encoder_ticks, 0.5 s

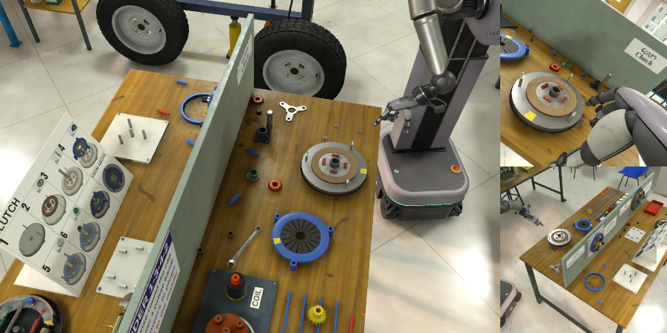R joints 146 48 4 108 72 73 -22, 453 -438 173, 29 -20 -94, -27 -96 12, 60, tips 13 -10 103, 13 89 104, 5 37 63, -9 34 55. Torso joints 794. Base. Camera 1453 -928 1244, -63 3 -78, 5 100 0
3710,2596,2089,3278,2862,2875,1794,60,13,-10,103,13,89,104,5,37,63,-9,34,55,794,0,0,2048

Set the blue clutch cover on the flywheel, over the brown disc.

3707,2595,2091,3277,2864,2875,1794,60,13,-10,103,13,89,104,5,36,63,-9,34,55,794,99,-22,2012
